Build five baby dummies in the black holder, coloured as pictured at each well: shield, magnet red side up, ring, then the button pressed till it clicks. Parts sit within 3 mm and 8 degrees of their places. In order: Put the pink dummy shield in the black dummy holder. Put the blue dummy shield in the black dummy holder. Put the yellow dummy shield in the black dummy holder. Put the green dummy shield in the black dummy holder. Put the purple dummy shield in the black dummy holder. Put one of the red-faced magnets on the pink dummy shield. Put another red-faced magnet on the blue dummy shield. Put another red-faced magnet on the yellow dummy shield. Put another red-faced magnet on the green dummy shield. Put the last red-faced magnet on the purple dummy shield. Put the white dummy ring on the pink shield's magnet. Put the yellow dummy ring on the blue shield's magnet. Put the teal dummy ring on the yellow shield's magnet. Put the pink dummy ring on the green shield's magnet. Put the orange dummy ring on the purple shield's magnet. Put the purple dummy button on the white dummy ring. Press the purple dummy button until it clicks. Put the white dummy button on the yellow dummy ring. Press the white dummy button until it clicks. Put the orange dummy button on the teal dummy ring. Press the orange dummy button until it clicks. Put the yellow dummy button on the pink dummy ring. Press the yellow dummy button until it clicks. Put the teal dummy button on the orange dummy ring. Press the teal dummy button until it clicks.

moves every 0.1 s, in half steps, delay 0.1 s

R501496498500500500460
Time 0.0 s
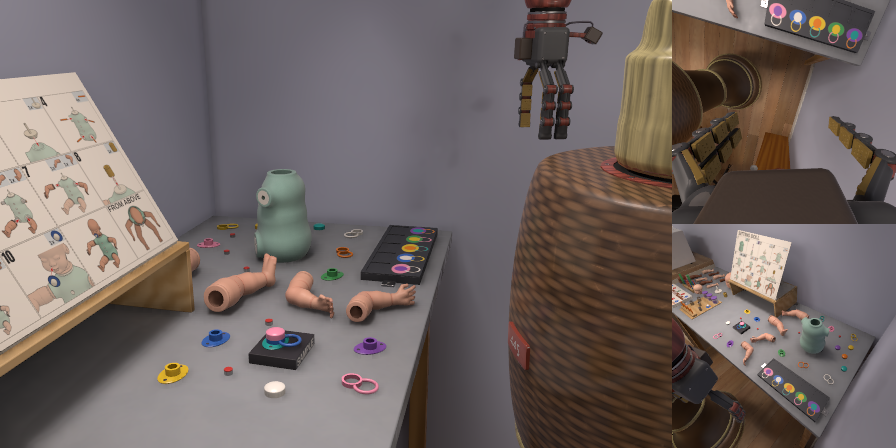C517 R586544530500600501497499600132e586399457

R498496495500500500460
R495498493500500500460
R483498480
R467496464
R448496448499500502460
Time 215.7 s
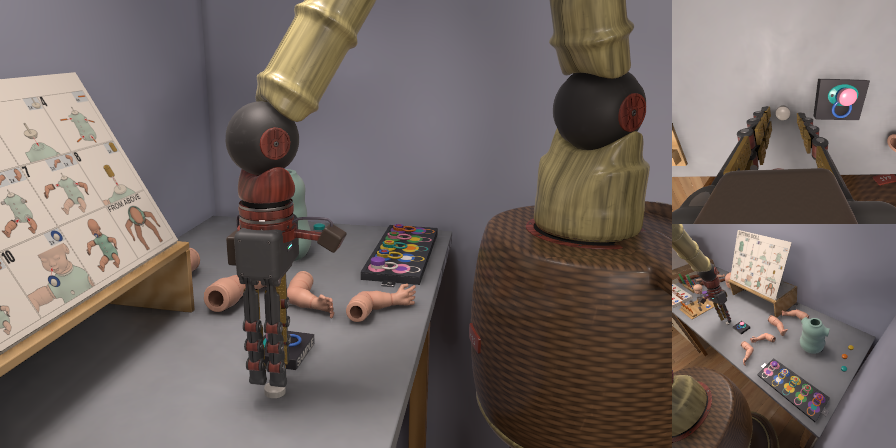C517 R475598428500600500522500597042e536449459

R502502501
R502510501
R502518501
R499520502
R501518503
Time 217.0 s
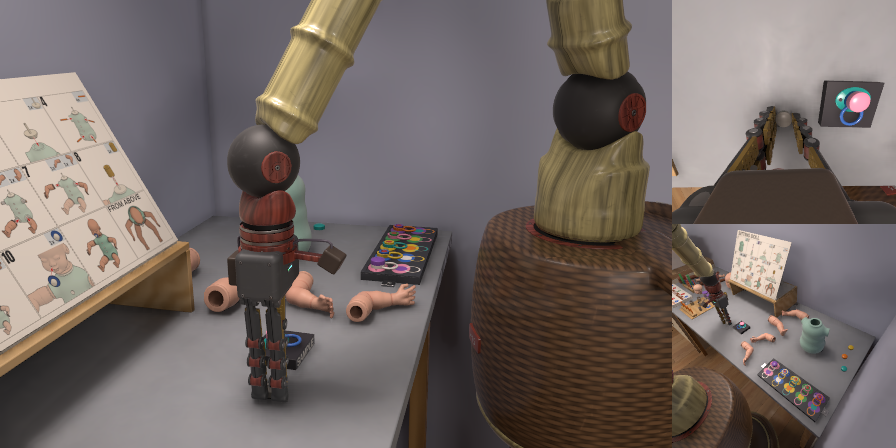C517 R474604428500600500522500597025e533452457

R504484502
R503470504
R505442512
R510420525
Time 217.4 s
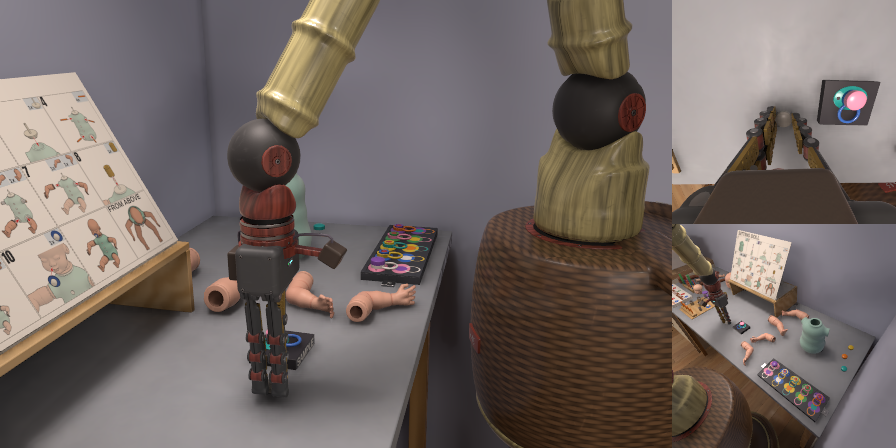C517 R475602428500600500522500597025e535451458

R518410545
R526418566501500498500
R532436585
R538456596
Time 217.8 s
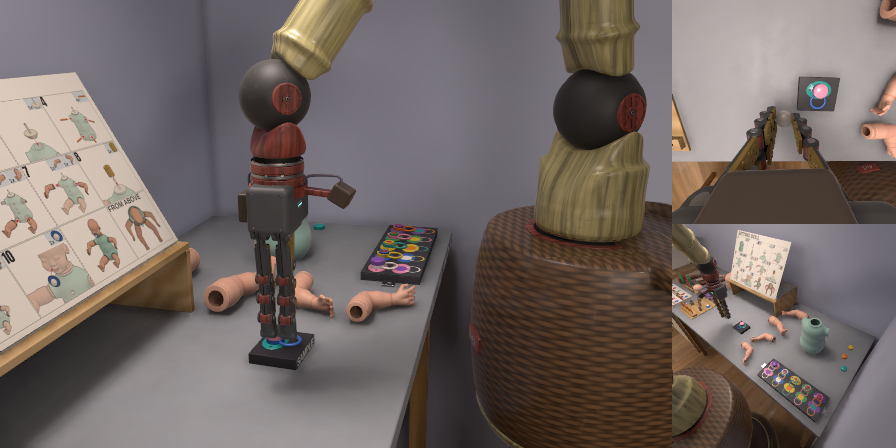C517 R478585437499600500522500598024e546439467

R539476603
R540492606
R542498605
R542498605
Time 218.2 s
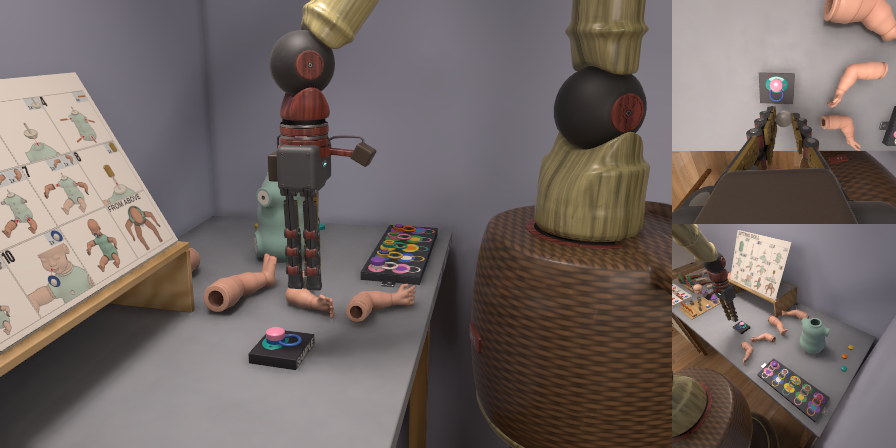C517 R486579458500600499522501598024e556433478

R541498607
R541498607
R541498607
R541500604
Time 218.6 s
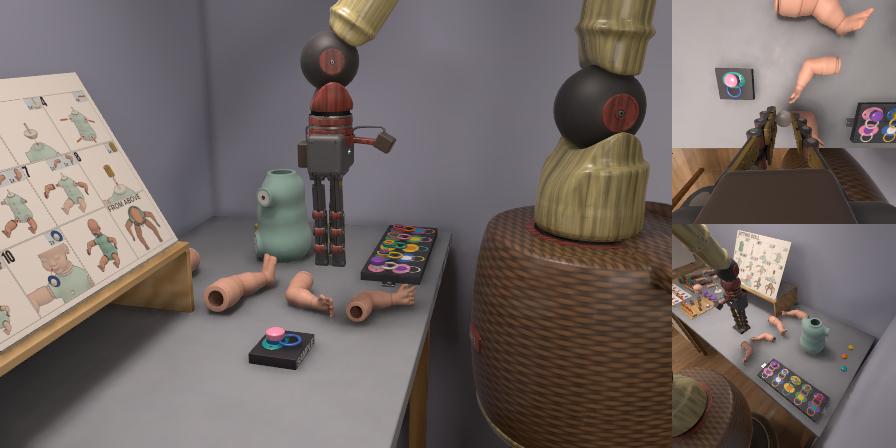C517 R494579478500600499522501598024e563430486

R541500604501502498500
R541498607
R541498607503500499500
R541498607
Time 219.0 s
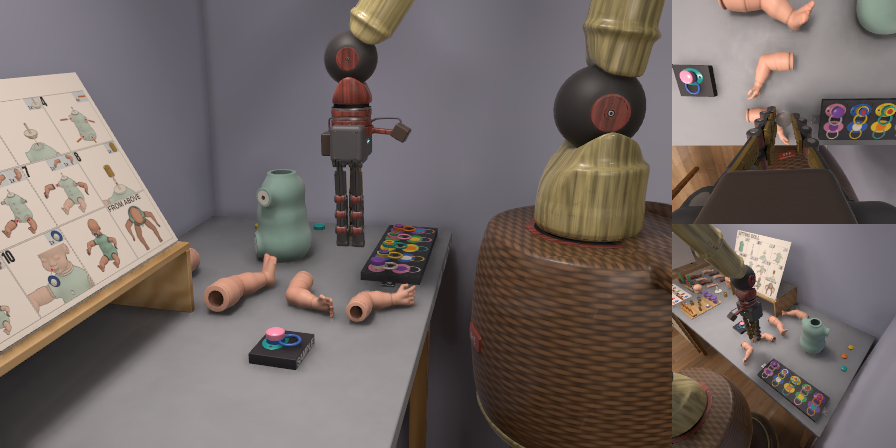C517 R503579503500600499523501597024e569429493

R542502605
R541508604
R538526601
R536542595
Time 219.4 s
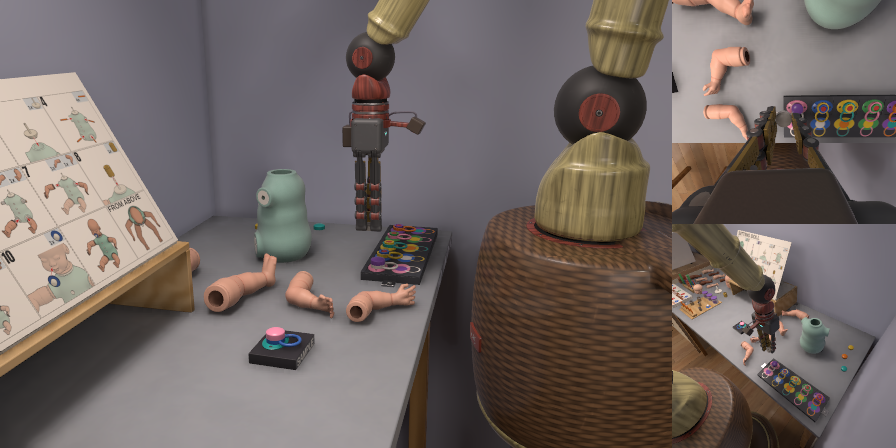C517 R511579523500600499523501597024e572429500

R531554577
R525558559
R515550534
R508536515502500501500
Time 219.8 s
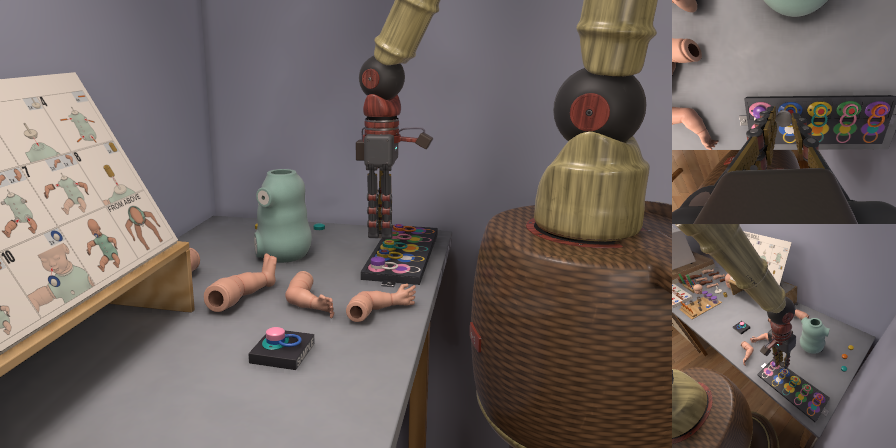C517 R518591542500600499523501597024e565434510

R503520504
R504510497
hold
hold
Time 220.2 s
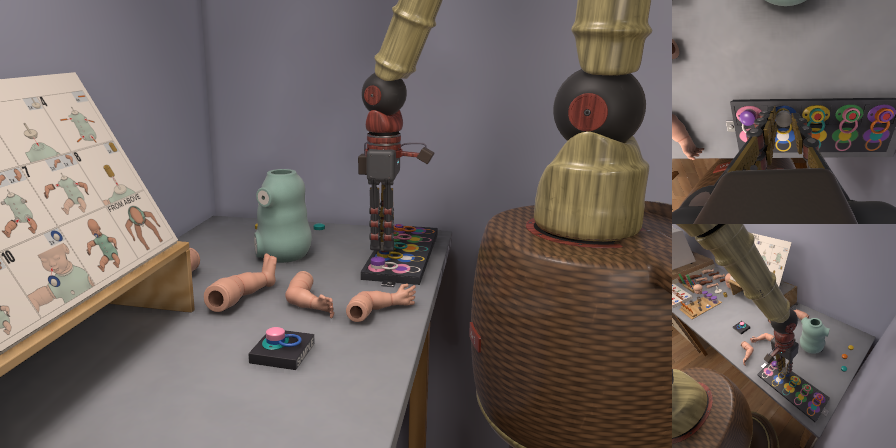C517 R519596544500600500523500597024e561437514

hold
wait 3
R502496496
hold
hold
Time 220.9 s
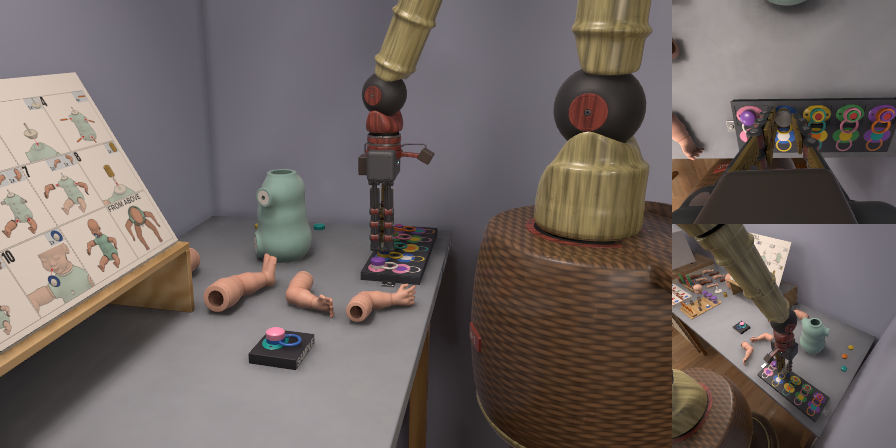C517 R519596544500600500523500597024e561437514

R503498499
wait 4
R503500499
R504502500
R504504500
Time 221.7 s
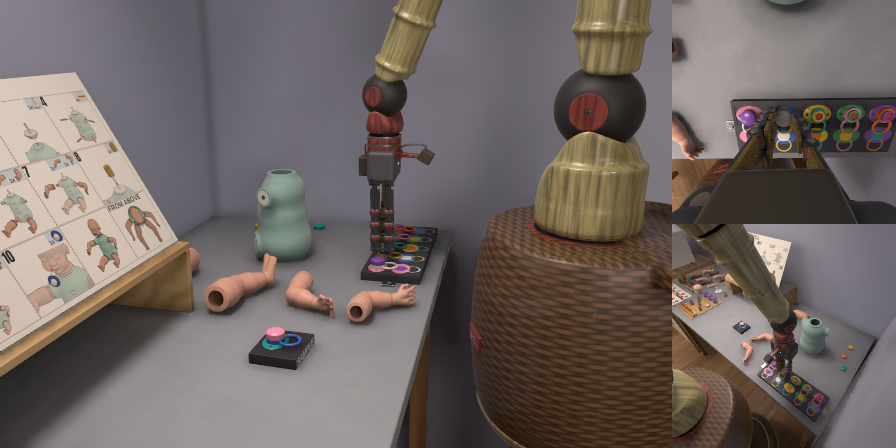C517 R519597544500600500523500597024e561437514

R503506499
R501508498
R504510497
R504516497
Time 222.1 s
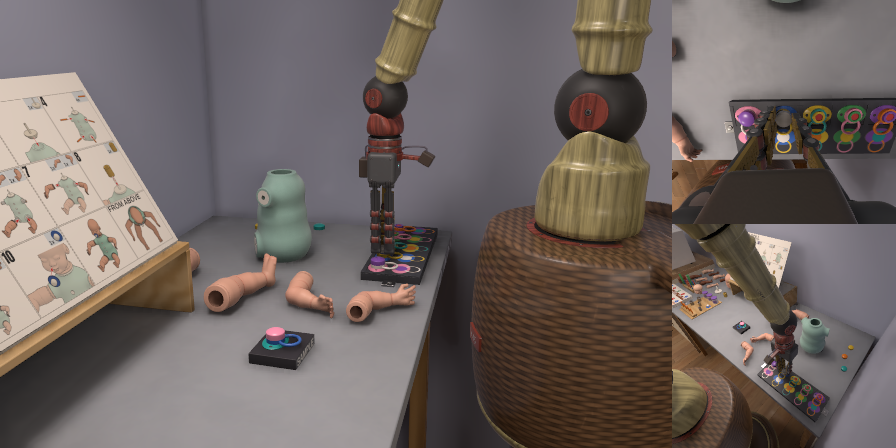C517 R519598544500600500523500597024e561437514

R506522496
R506526496
R506530496
R506530496
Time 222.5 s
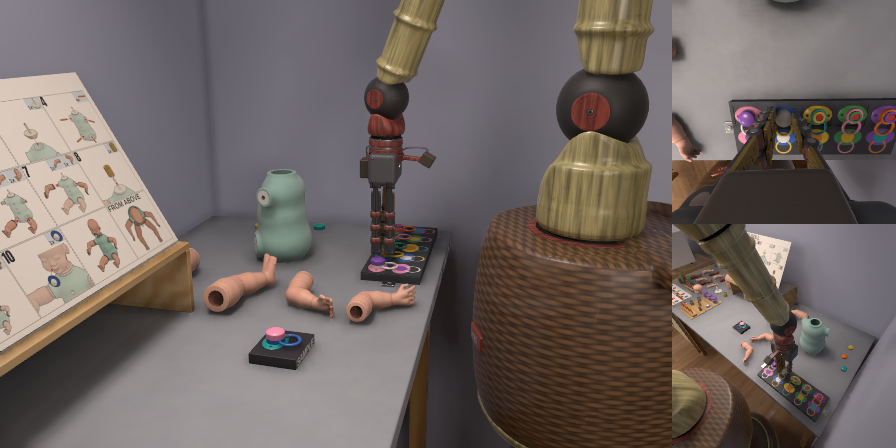C517 R519599544500600500523500597025e560438515

R506522496
R504514497
R503504499
R503496499
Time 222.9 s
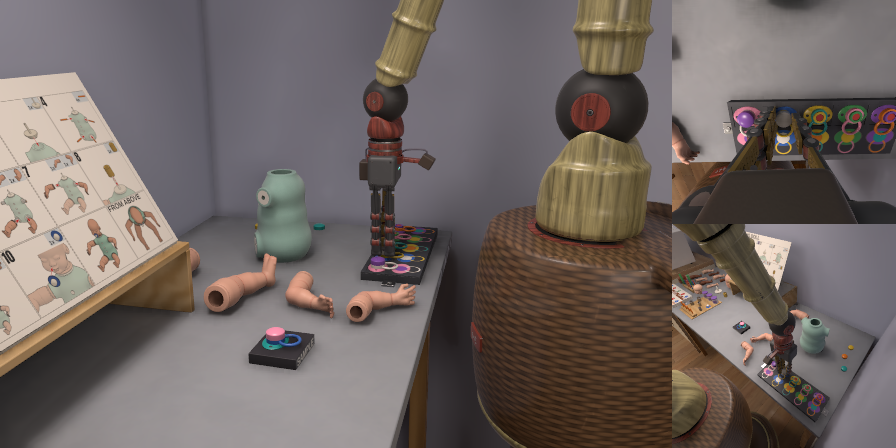C517 R519599544500600501523499597024e560438514

R503488499
R501486498
R500488500
R500492500
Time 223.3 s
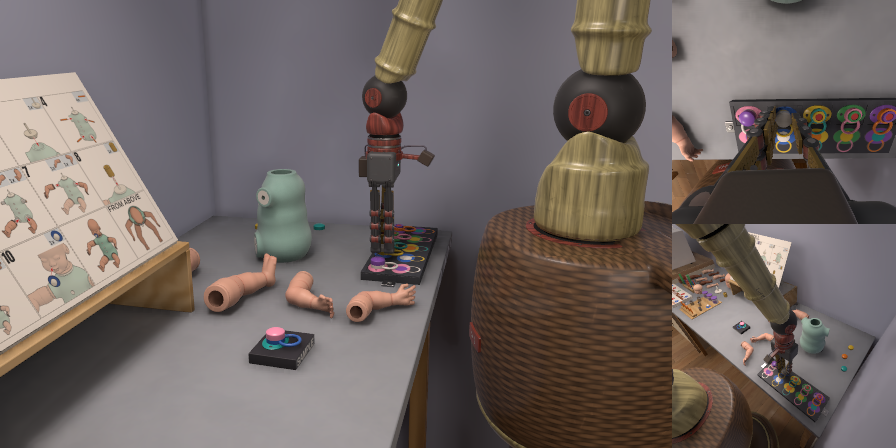C517 R519597544500600500523500597024e561437514

hold
hold
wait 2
R504498497500506500500
R506500496500512500510
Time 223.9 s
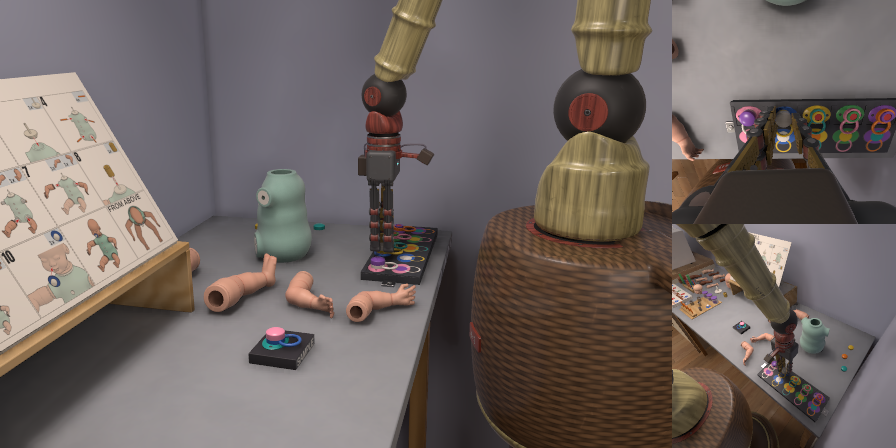C517 R519597544500600500523500597024e561437514

R504504497
R503504499502504501500
R503504499
R504502497500500500500
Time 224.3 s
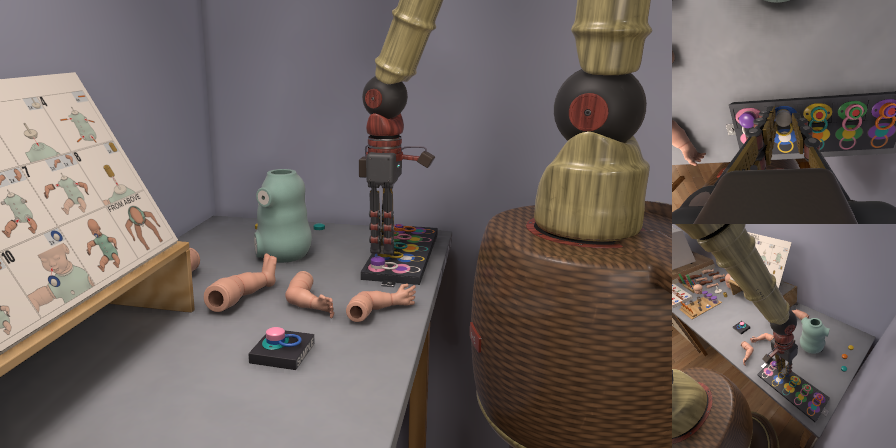C517 R519598544500600500528500596029e561437514

R501500498500500500490
R501498498
hold
hold
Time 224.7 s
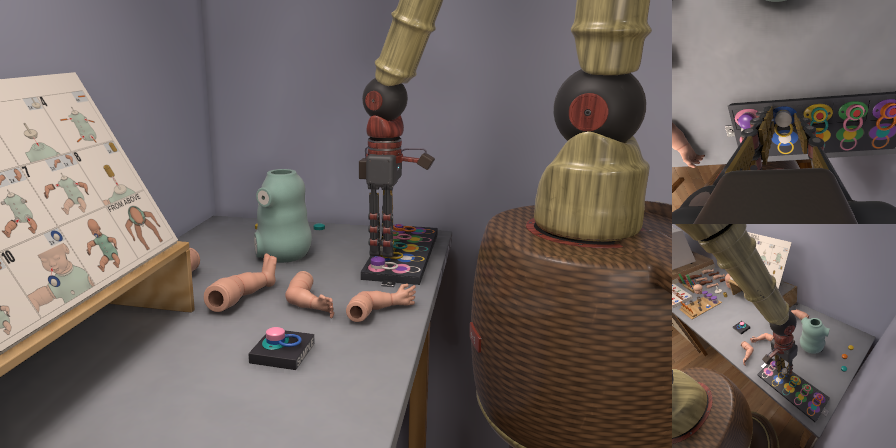C517 R519598544500600500529500596035e560438514

hold
hold
hold
R503498499500500500510
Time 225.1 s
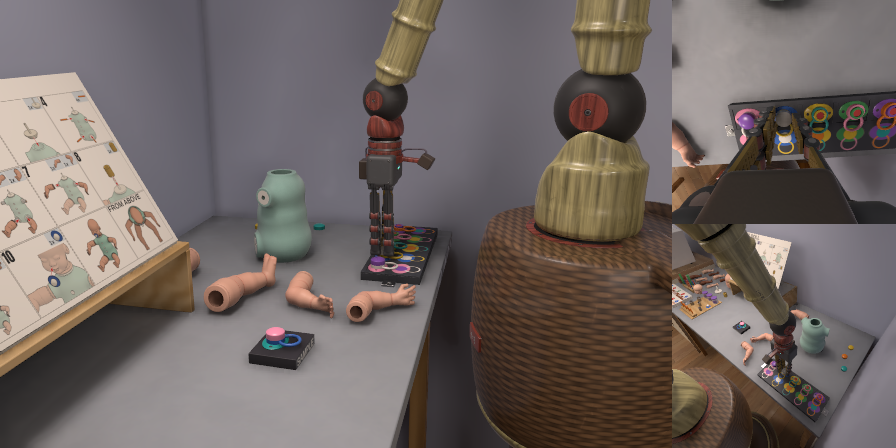C517 R519599544500600500529500596026e560438514

hold
hold
hold
hold
hold
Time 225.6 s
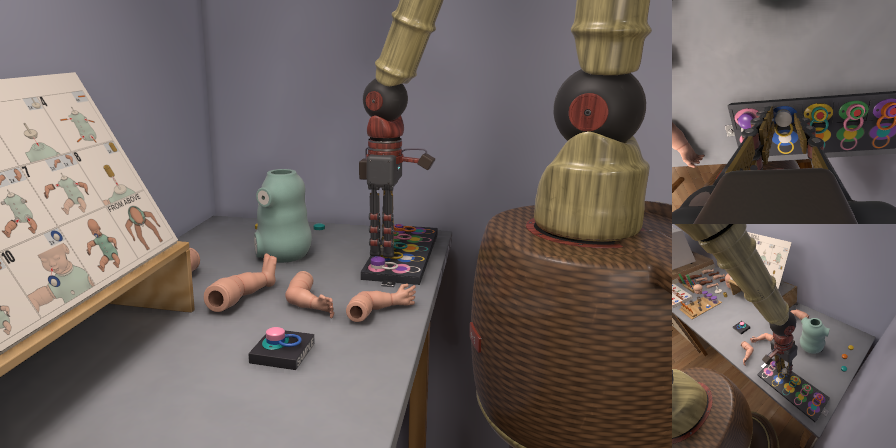C517 R519599544500600500529500596036e560438514

hold
hold
R503486499
R502470501500500500506
R500444509
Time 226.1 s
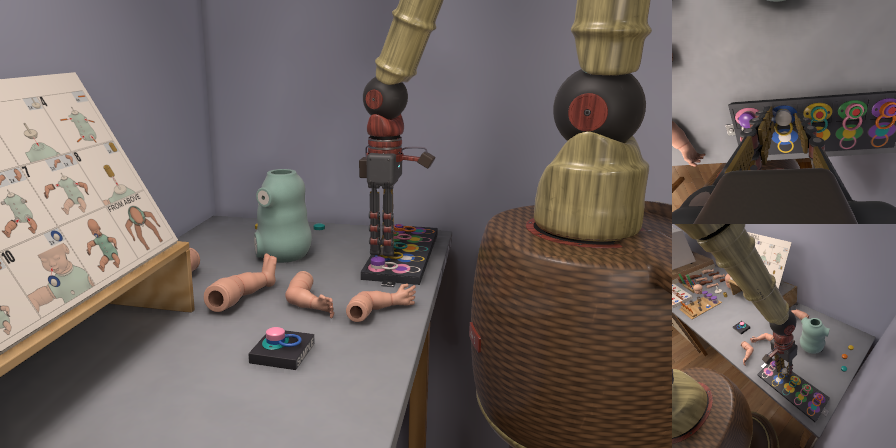C517 R519597544500600500529500596036e561437514

R498424521
R495426547
R489442573
R481466593
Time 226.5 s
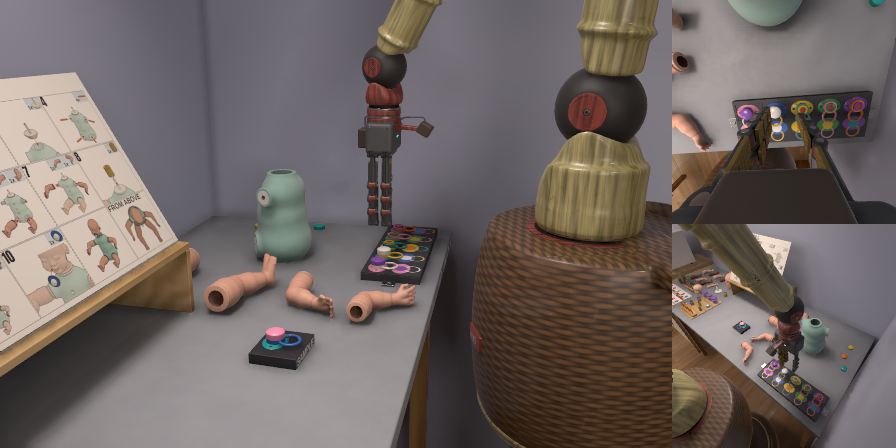C517 R519583551500600501529500596042e568432510

R473486602500500500500
R464496602
R455496598
R445496591
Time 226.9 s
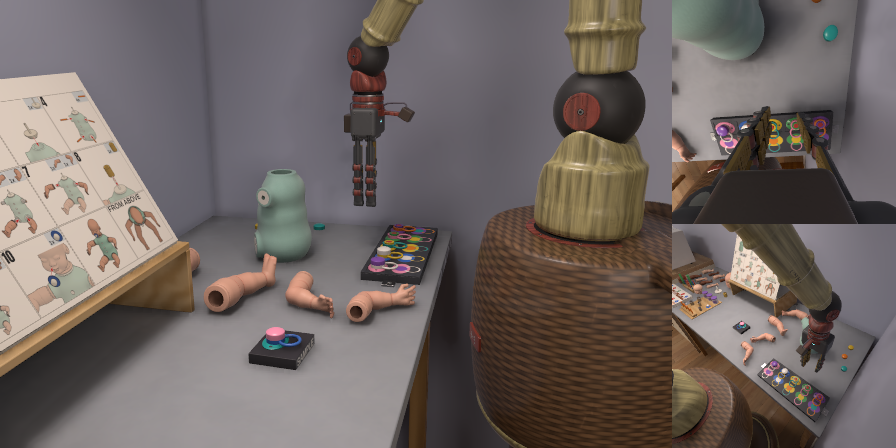C517 R512580573500600499529501596042e564434520

R434498581
R425502572
R418508564
R412524553
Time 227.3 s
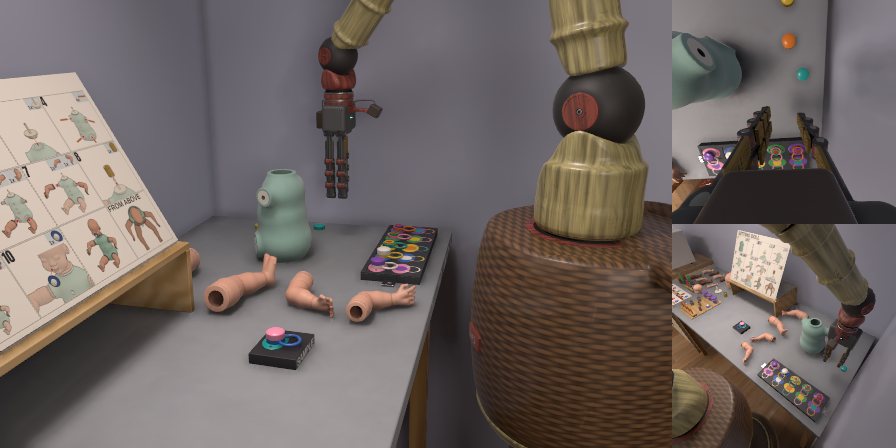C517 R499581589501600499529500596042e553442532

R411542541
R413552533
R419552525
R435544515
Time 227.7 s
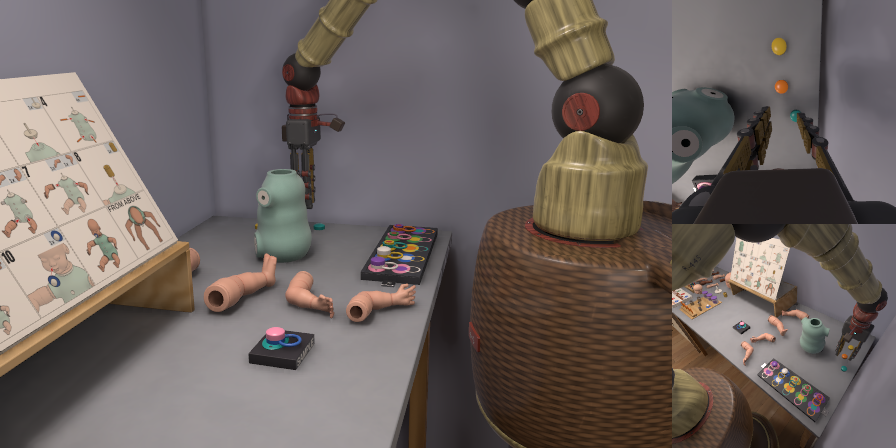C517 R477591600501600500529500596042e539455542

R456532508
R479518501
R495506497
hold
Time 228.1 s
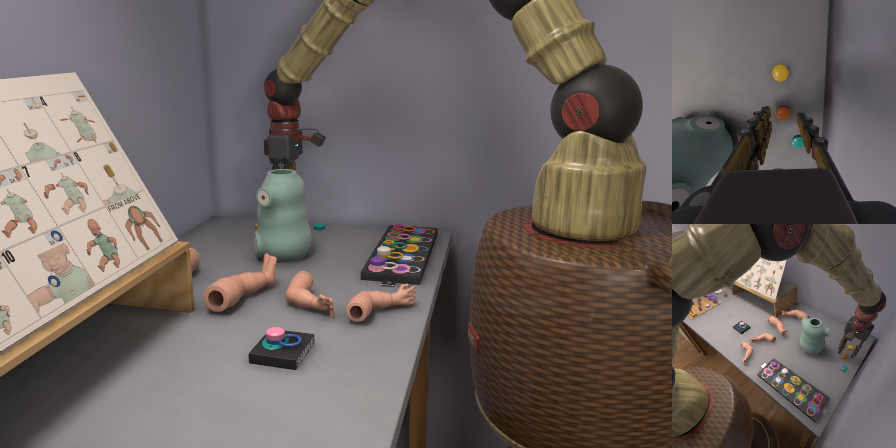C517 R469598602501600500529500596042e532464546

hold
hold
R501504498
R501510498
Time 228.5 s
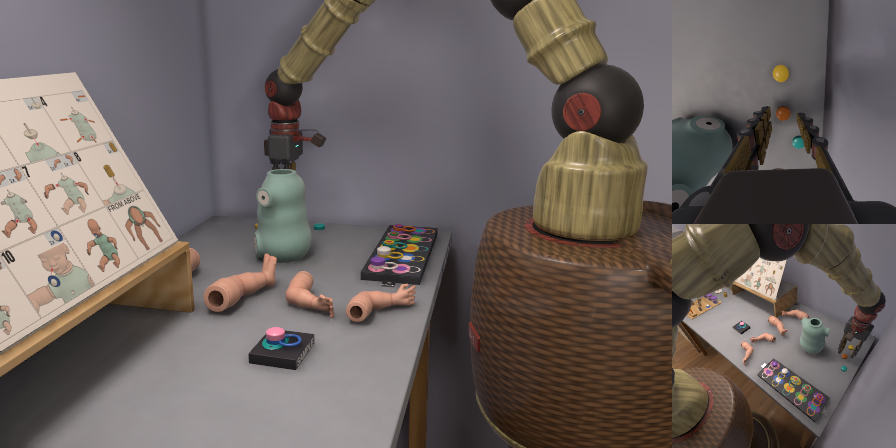C517 R469598602500600500529500596042e532465546

R502518496
R502520496
R502520496
R501512498500500500473
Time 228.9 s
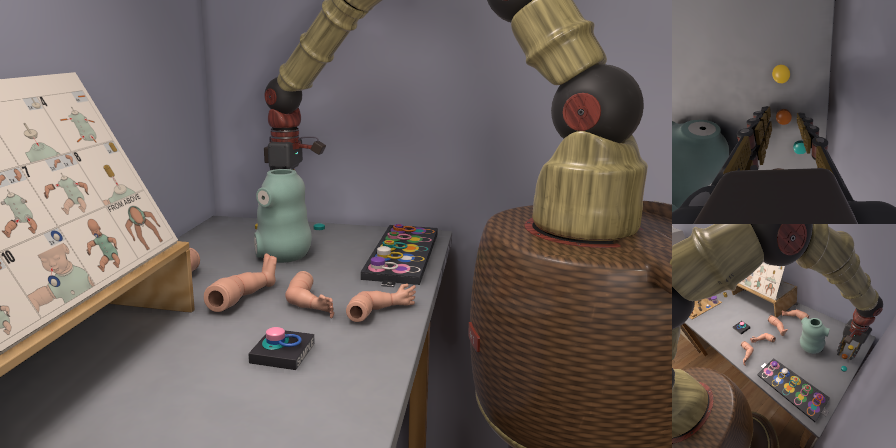C517 R468602602500600500529500596042e530467547

R503506499
hold
R504498497
hold
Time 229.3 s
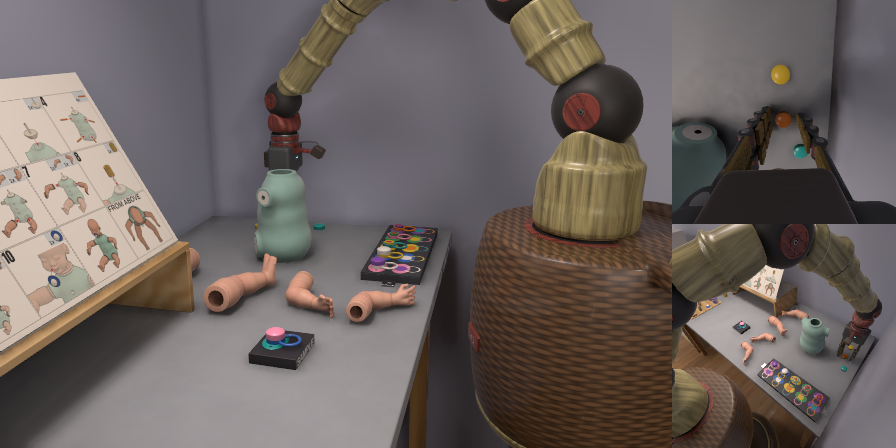C517 R468604602500600500529500596039e530468548

hold
hold
hold
R503486499
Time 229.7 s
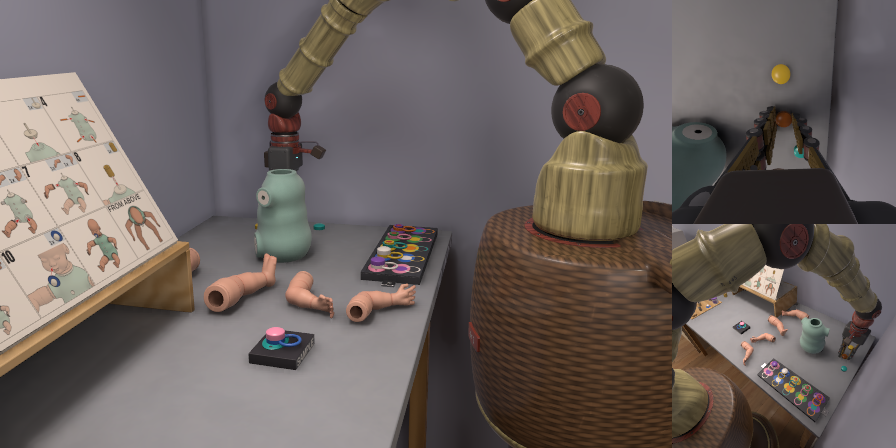C517 R468604602500600500529500596025e530468547

R504472497
R511444496
R521422493
R543412485
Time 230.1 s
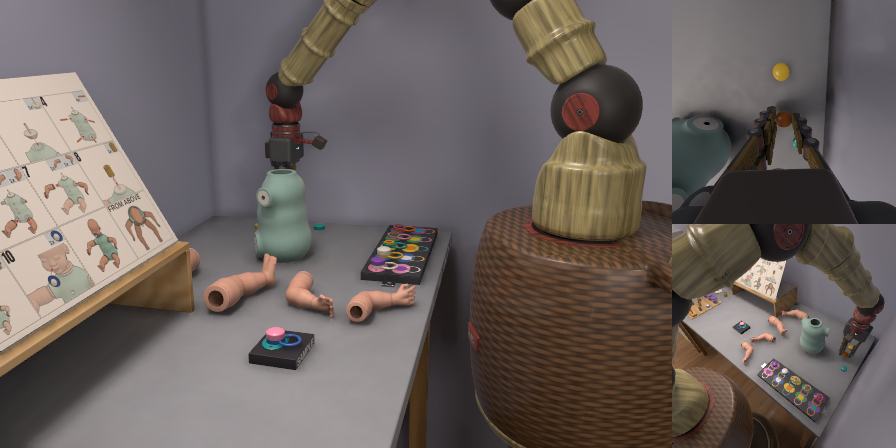C517 R470597602500600501529500596025e532465546

R563418475
R578434467
R589452459
R592472452498498499500
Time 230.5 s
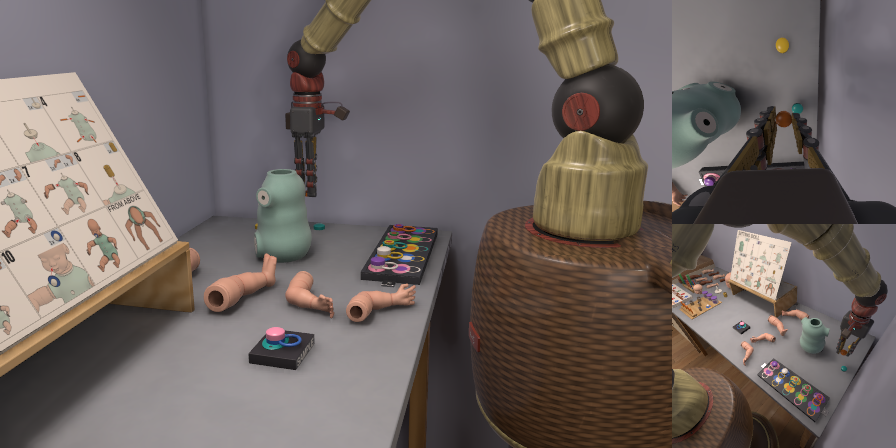C517 R484581596499600501529499596025e543450539

R592488443
R589496436
R585498430
R579502425
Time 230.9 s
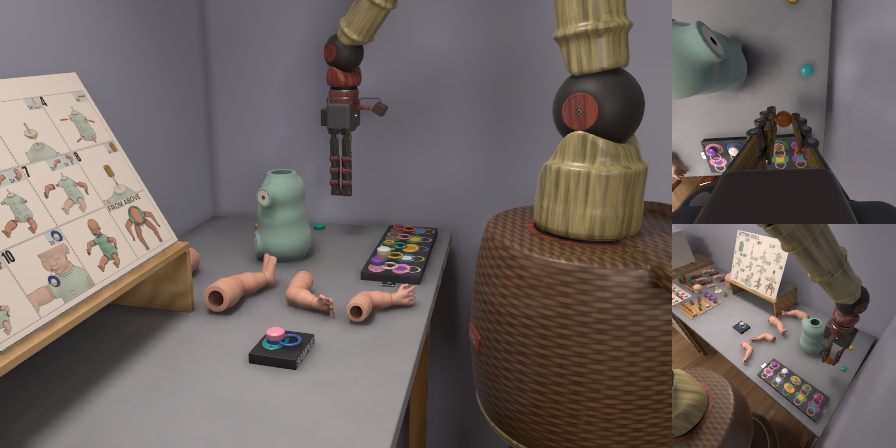C517 R503579584499600500528500596025e556440529

R574512420
R565528421
R556544422
R542552436
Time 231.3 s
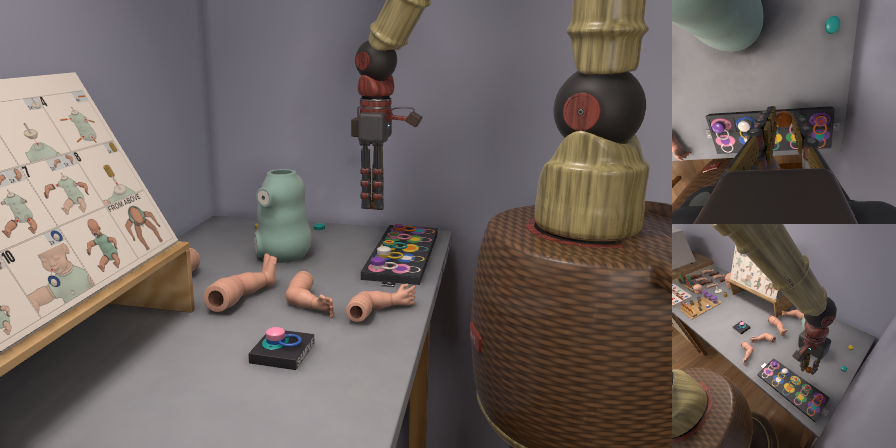C517 R518584567499600500528500596025e565434520

R530552452
R518544473
R508532488
R504516497
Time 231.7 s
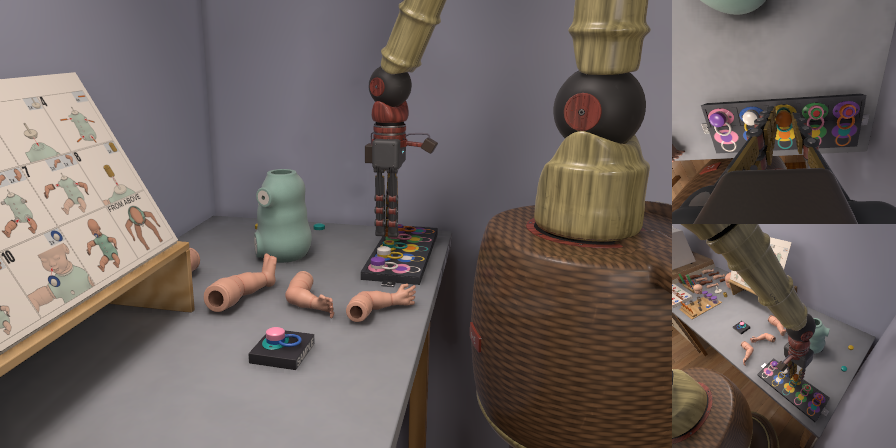C517 R523595559500600500528500596025e564437519

R504506497
hold
hold
R501496498
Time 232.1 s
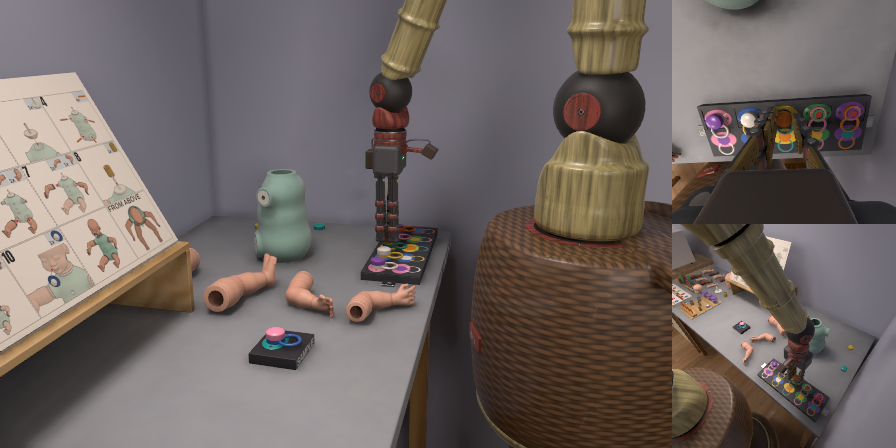C517 R523597559500600500528500596025e563438521

hold
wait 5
R503498499
R503500499
R503504499
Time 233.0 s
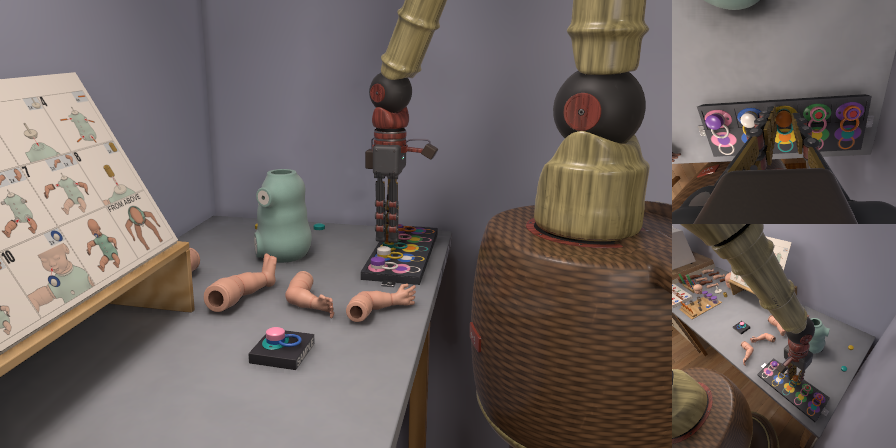C517 R523597559500600500528500596025e563438521

R501506498
R501506498
R504506497
R504510497
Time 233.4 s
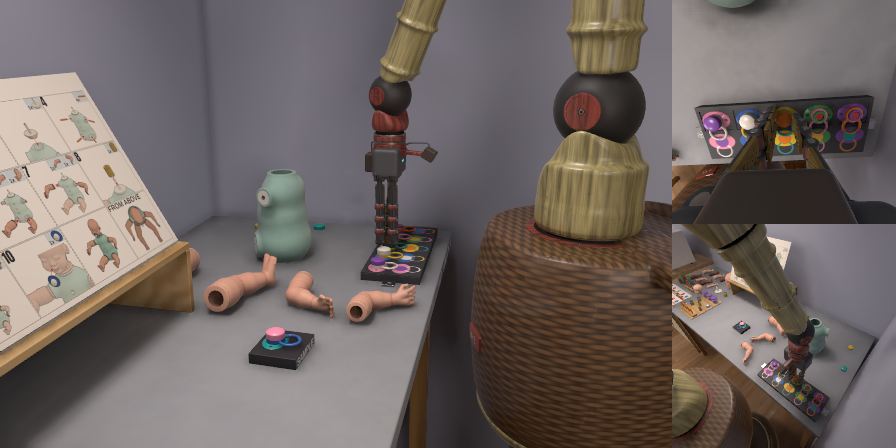C517 R523598559500600500528500596025e562439522

R504516495
R504520495
R506524496
hold
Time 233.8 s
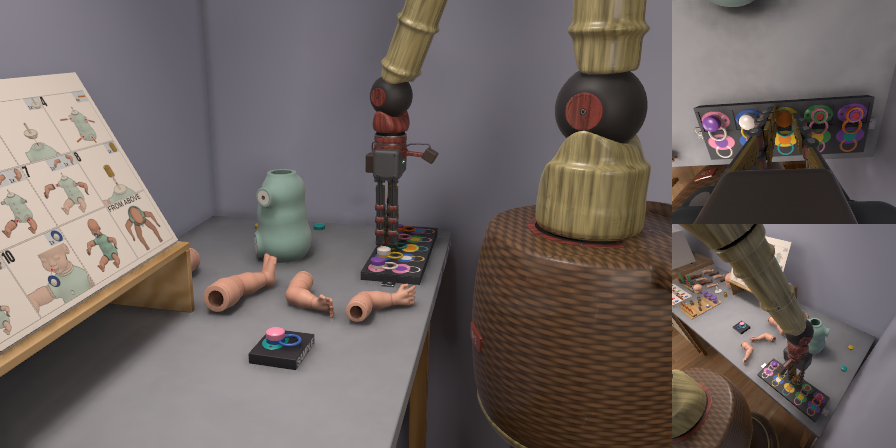C517 R523599558499600500528500596025e561439522

R504522495
R504514497
R504504497
R503496499
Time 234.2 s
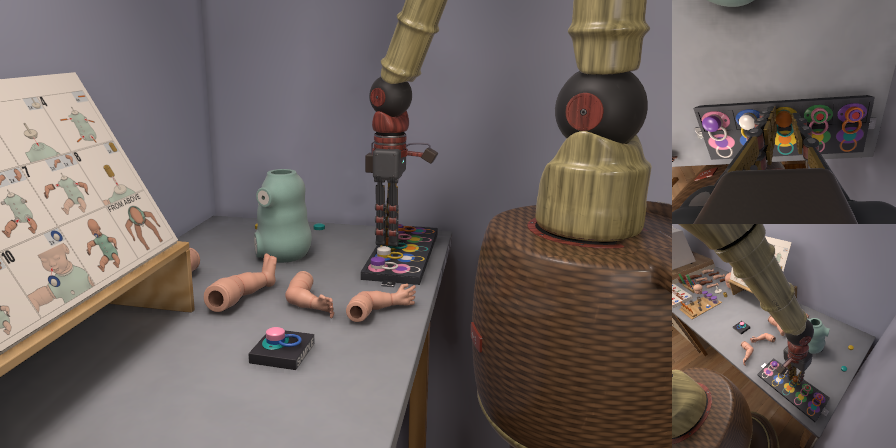C517 R523598558500600500528500596025e561439522

R503488499500500500500
R500484500
R500486500
hold
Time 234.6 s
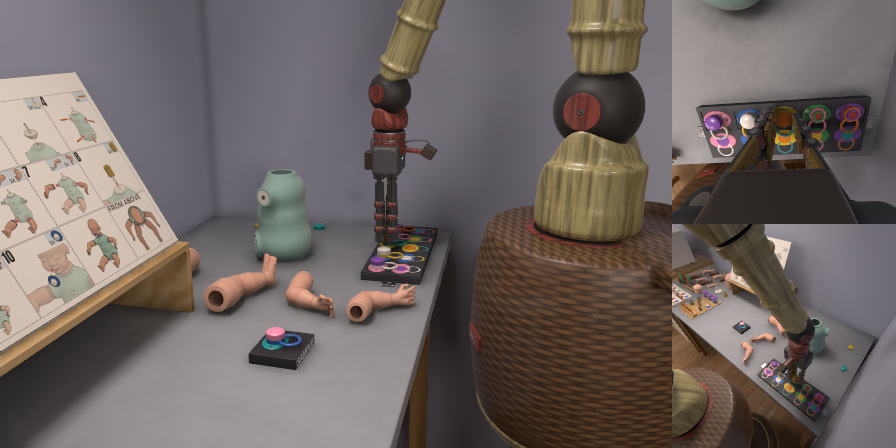C517 R522597559500600500528500596025e562439521

hold
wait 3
R504498495
R505500494500500500510
R504502495
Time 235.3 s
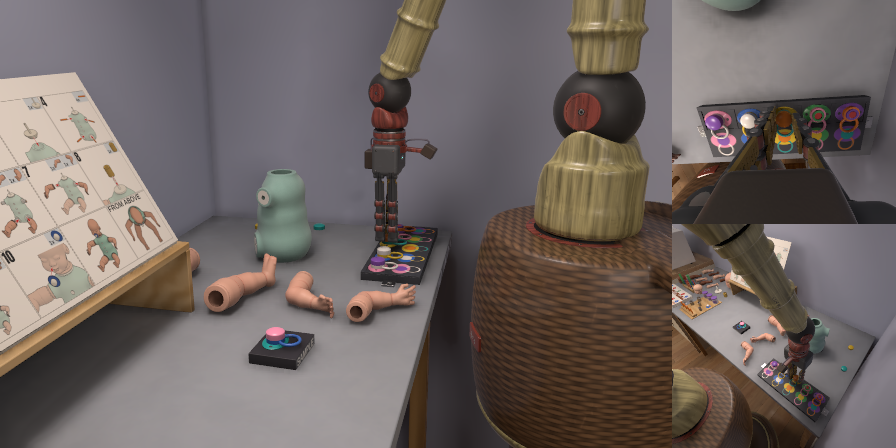C517 R523597559500600500528500596025e562438521

R504504497
R501504498
R501502498
R501500498500500500497
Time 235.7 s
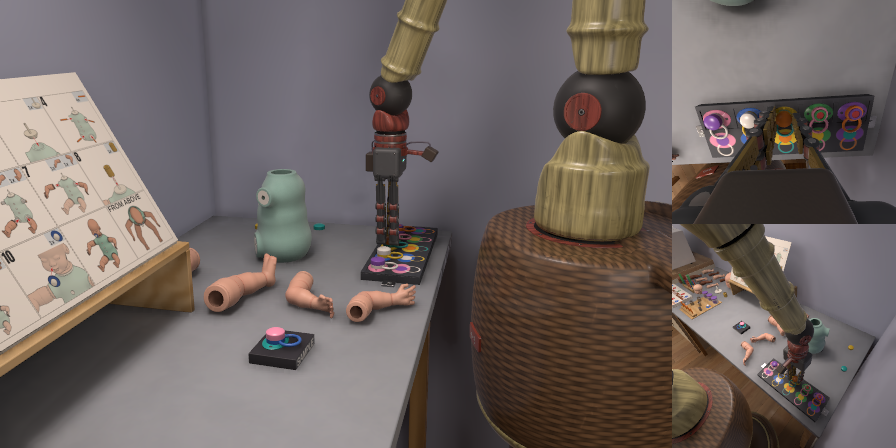C517 R523598558500600500528500596028e562439521

hold
hold
R503496499
hold
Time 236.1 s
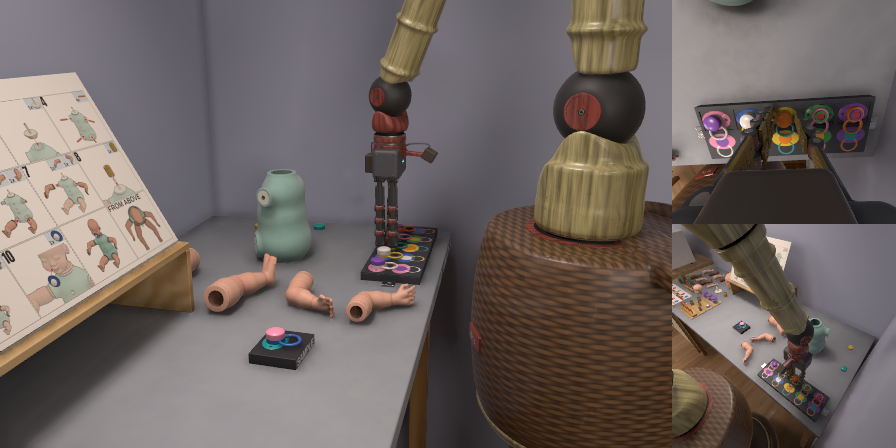C517 R523598558500600500528500596034e561439522

hold
hold
R502496496500500500510
hold
hold
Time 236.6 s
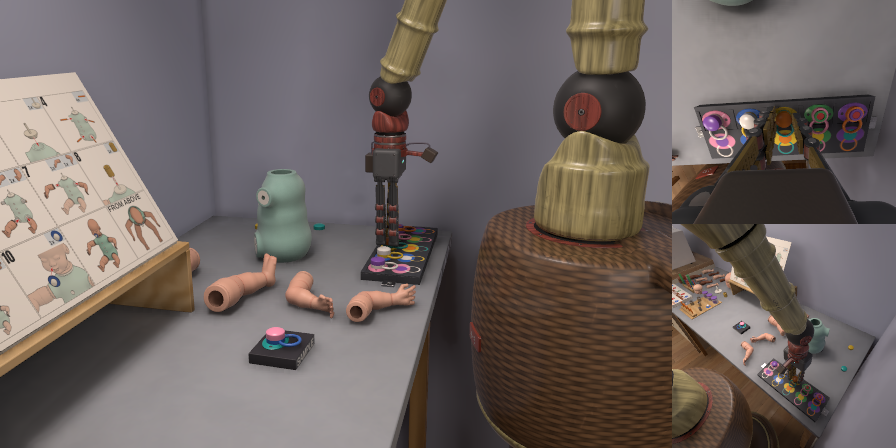C517 R523598558500600500528500596026e562439522

R503498499
hold
hold
hold
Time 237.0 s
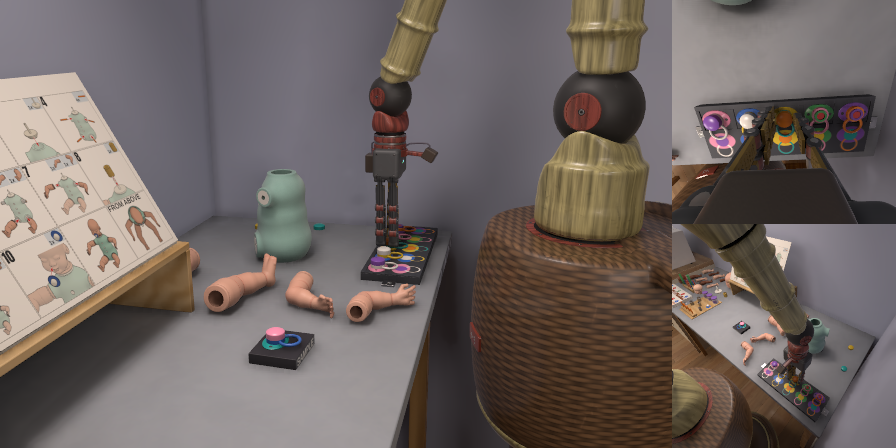C517 R523598558500600500528500596034e561439522

hold
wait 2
R501486498
R500474500500500500506
R497450505
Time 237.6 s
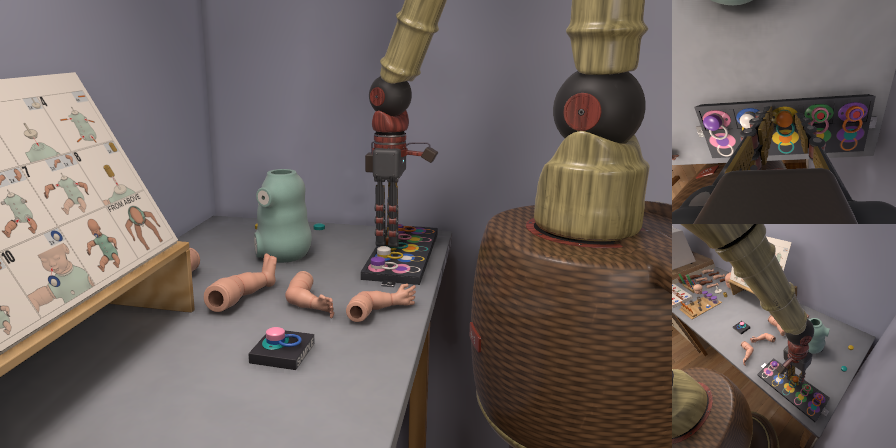C517 R523598558500600500528500596036e562439521

R492430512
R478416527
R466418542
R454422553500500500500
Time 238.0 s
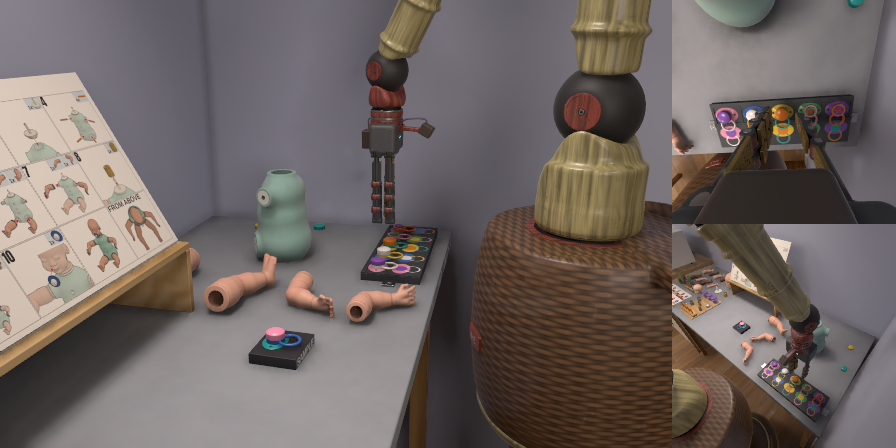C517 R521587560500600500528500596038e567433516

R447428559
R442434561
R440440560
R433456561
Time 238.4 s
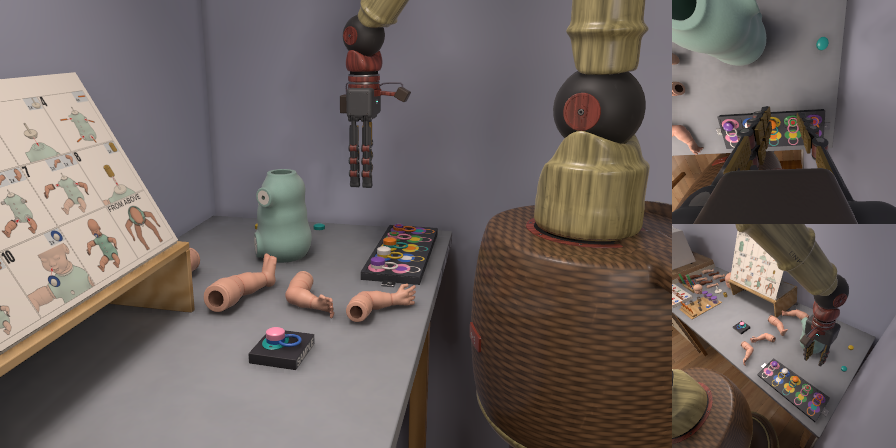C517 R509569574500600500528500596042e566432518

R426472562
R422492560
R420510555
R421532548
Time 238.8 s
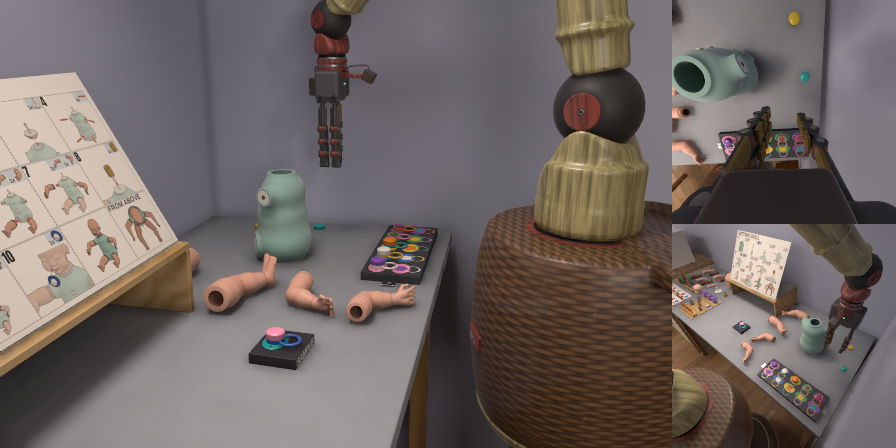C517 R493563588501600499528500596042e556437527

R424548541
R429560537
R431564533
R430566530
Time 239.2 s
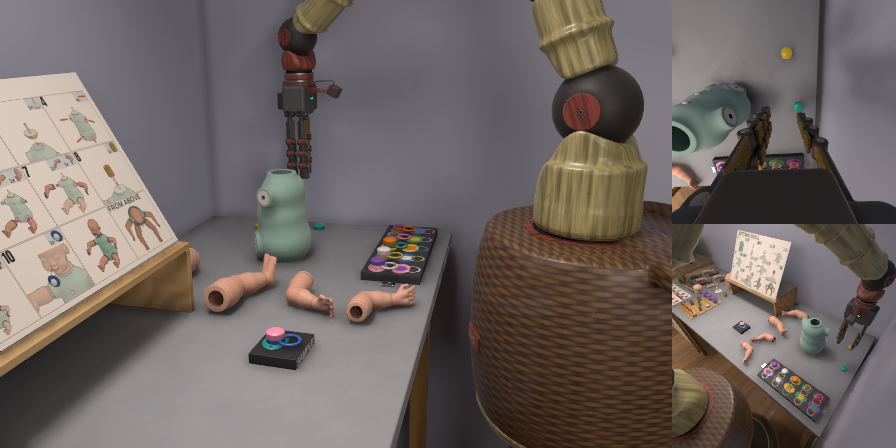C517 R476573598501600499528500596042e542449537

R427564527
R429566523
R432564520
R448554515
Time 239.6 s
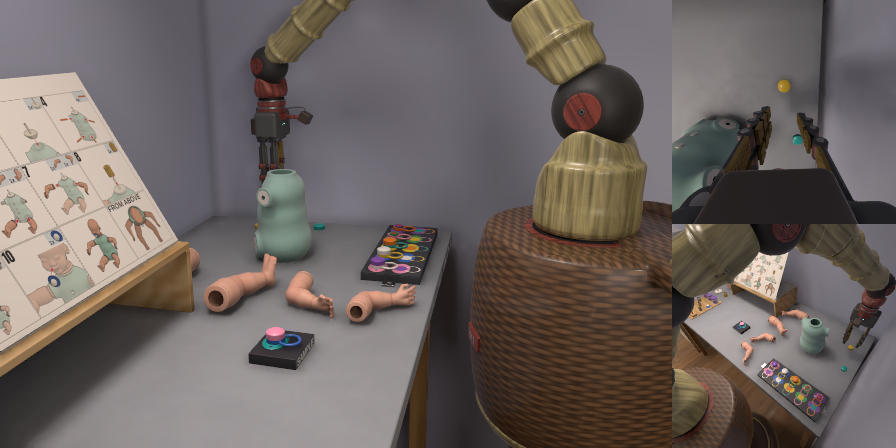C517 R462586604501600499528500596042e529465546

R467538508
R486520502
R496506498
hold
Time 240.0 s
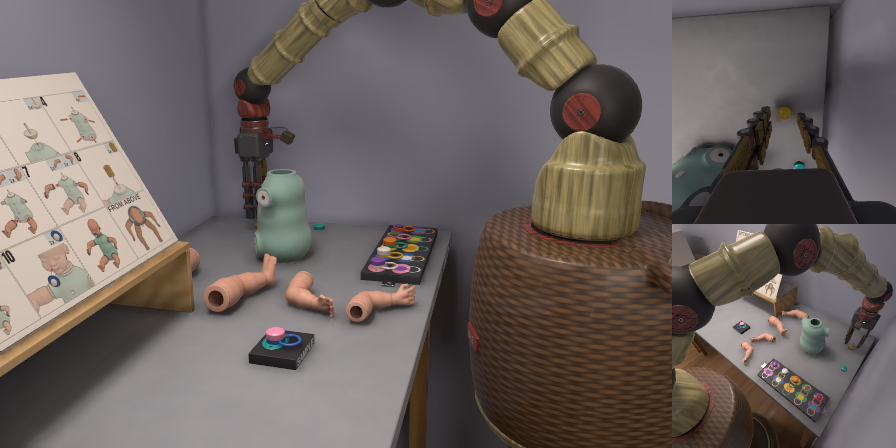C517 R452597607501600500528500596042e522475549

hold
hold
R503504499
R503510499
